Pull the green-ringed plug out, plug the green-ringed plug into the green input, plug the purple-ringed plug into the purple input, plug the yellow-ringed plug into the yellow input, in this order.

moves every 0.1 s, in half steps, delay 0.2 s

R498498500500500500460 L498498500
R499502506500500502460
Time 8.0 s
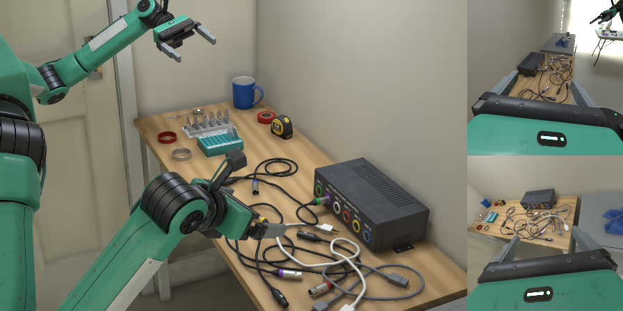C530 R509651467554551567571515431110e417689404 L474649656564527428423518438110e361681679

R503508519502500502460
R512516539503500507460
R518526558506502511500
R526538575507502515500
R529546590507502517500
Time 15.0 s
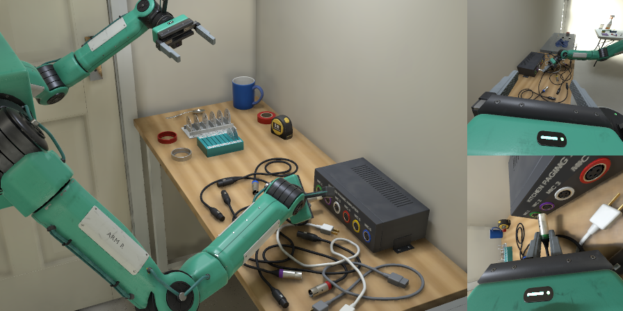C530 R545724587535552578530572438018e466707473 L474649656564527428423518438110e360681679

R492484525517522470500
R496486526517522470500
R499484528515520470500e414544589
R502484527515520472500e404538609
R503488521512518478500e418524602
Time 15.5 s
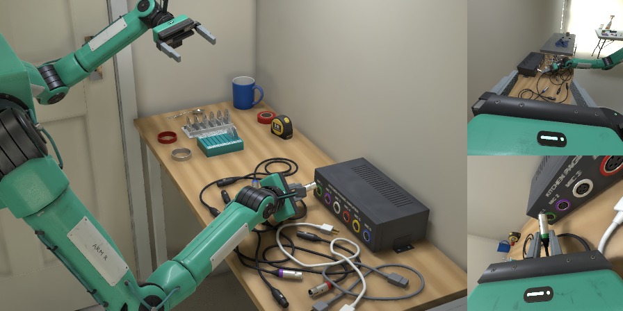C530 R543721593560528575538572442018e449719483 L474649656564527428423518439110e360681679

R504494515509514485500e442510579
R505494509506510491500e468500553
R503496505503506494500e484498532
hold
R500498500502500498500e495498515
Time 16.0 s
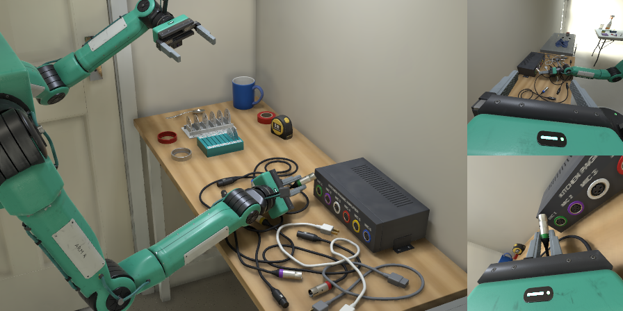C530 R544719598573510568543570443018e431725504 L474649656564527428423518438110e360681679

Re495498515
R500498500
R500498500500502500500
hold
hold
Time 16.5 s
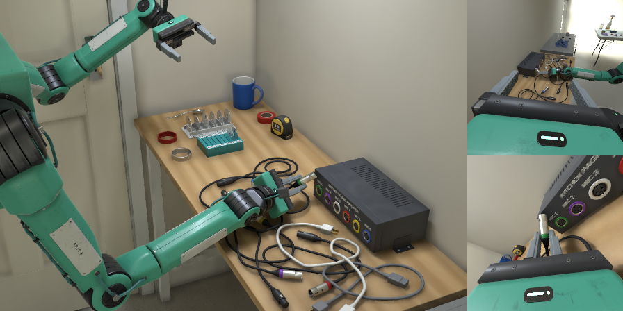C530 R544719599574508567543570443018e428725507 L474649656564527428423518438110e360681679

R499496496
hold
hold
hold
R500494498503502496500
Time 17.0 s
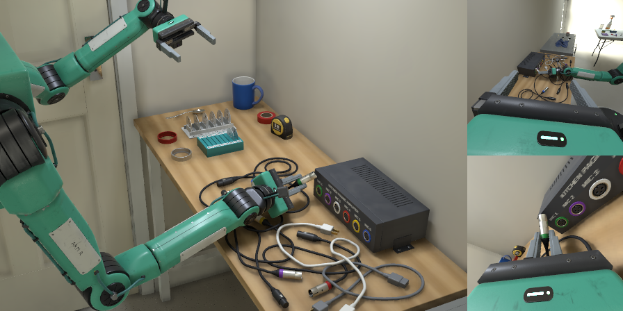C530 R544719599574509566543570443018e428724508 L474649656564527428423518438110e360681679

R501488496505506495500
R501482496507512493500
R501478496508514491500
R499484496506510491500
R501492496
R501496496502502498500
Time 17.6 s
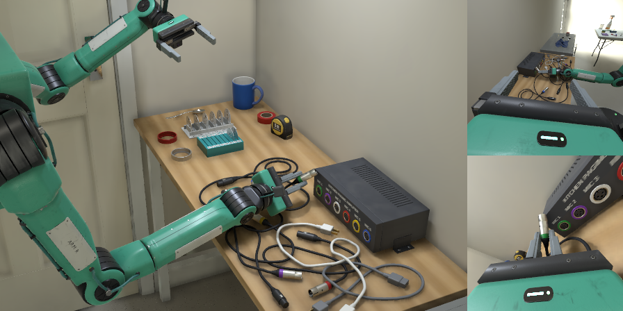C530 R544716599579502561542570443018e423724514 L474649656564527428423518438110e360681679

hold
hold
R498498500 L498498498
hold
hold
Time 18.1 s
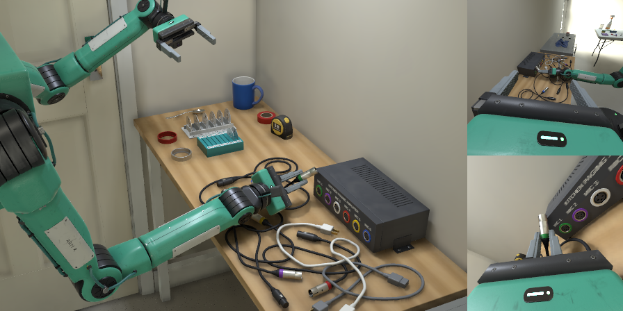C530 R545715598580499559543570443018e422724515 L474649656564527428423518439110e360681679

hold
hold
R499502496499496506500
R497506493496492510500e509500493
R497508491491488515500
R495512491488484520500
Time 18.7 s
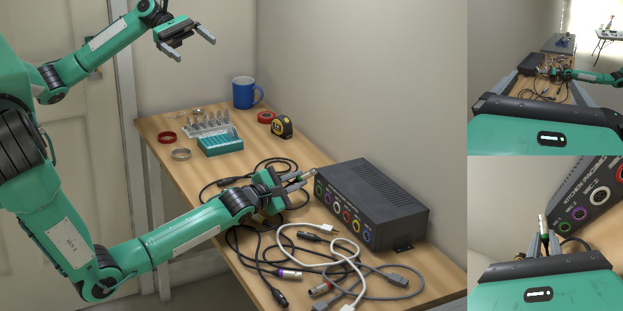C530 R544716598579502561542571443018e422724515 L474649656564527428423518438110e360681679

R498514489488484522500
R498514489490484523500
R497514491488482522500
R497514491488482522500
R499512492488484522500e552490470
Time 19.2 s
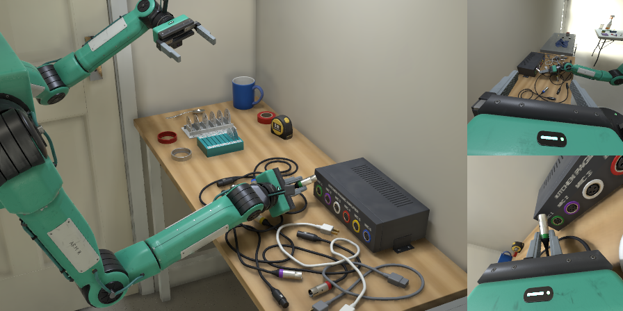C530 R544720596568522570537572442018e427724510 L474649656564527428423518438110e360681679

R499512492488484522500
R500514490488484524500
R500512490488484524500
R501512492486484522500
R503510492488484520500
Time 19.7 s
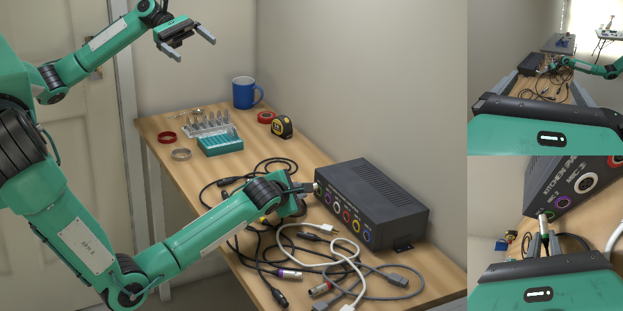C530 R544723595550543575530573439018e439722504 L474649656564527428423518438110e360681679

R505508495491488517500
R505504497494494509500
R506500501497498504500
R508498501
R508498501
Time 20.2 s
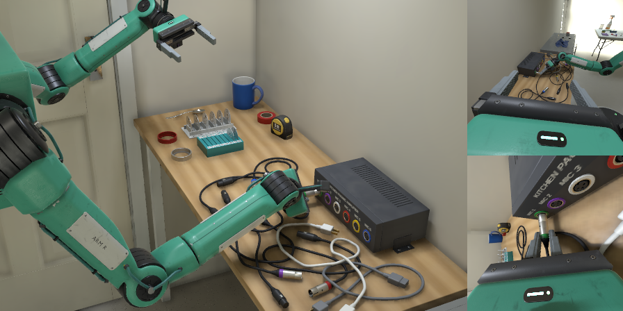C530 R545726594536555575526572435018e449717503 L474649656564527428423518438110e360681679

R508498501
hold
hold
R506498499
hold
R507496497
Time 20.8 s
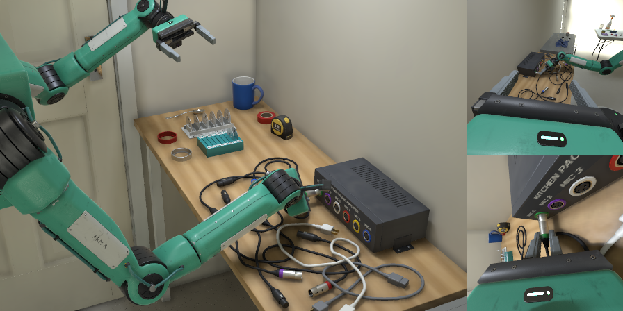C530 R545726594535555575526571435018e450716503 L474649656564527428423518438110e360681679

R505496497
R505494497
hold
hold
hold
R501494494
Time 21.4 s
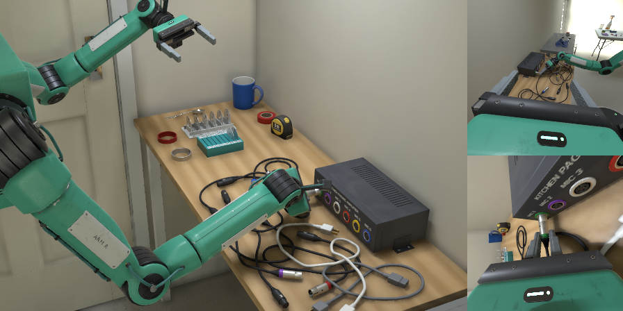C530 R546726594535556575526571435018e450716503 L474649656564527428423518438110e360681679

R501494494
R503496494
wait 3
R506496499
R510498502
R510498502
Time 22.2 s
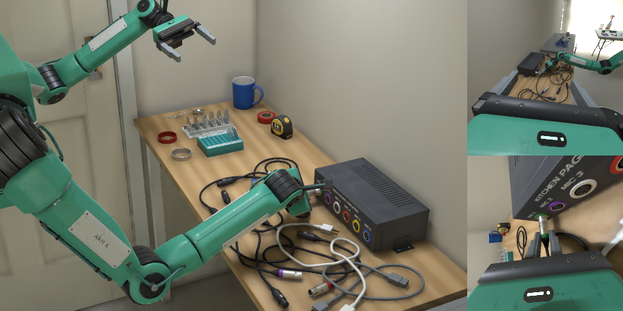C530 R546726594535556576526572435018e450716503 L474649656564527428423518438110e360681679

R510498500
R508498499
R510498500
hold
R512498500
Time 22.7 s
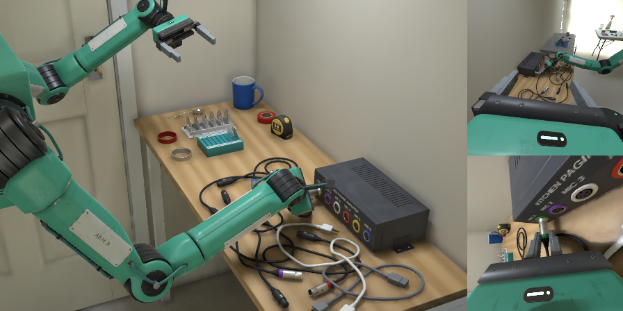C530 R547726595535555576526572435018e452715504 L474649656564527428423518438110e360681679

hold
R512498500
R514498502
hold
hold
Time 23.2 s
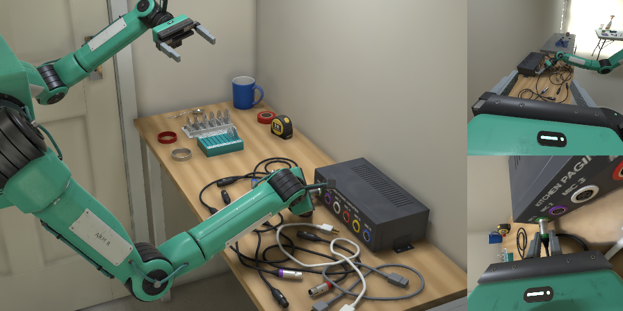C530 R548726595535556576526572435018e452715504 L474649656564527428423518438110e361681679

R510498500
R510498500
R512498500
hold
hold
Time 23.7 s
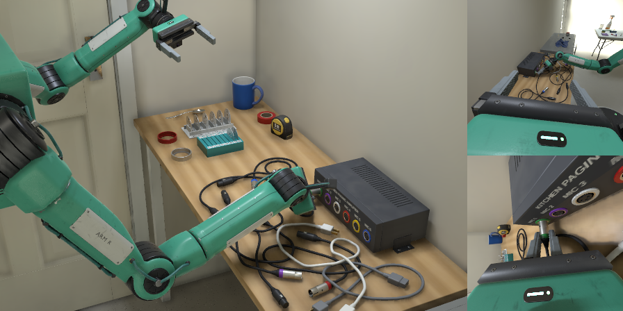C530 R549726596535555576526572435018e453714505 L474649656564527428423518439110e361681679

hold
R506498499
R503498496
R499498496
R497498495
hold
